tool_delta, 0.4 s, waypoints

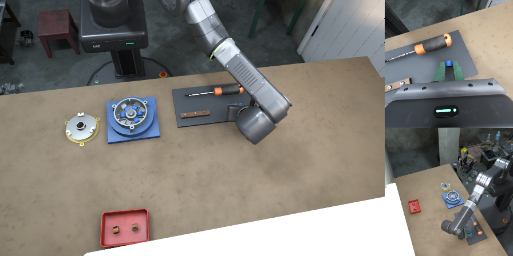R 198 723 471, 6 71 70, 100 0 -8, 19. Base. Camera 750, 5 88 47, 100 -6 0

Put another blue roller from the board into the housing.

R503500498500500500511 B500500500
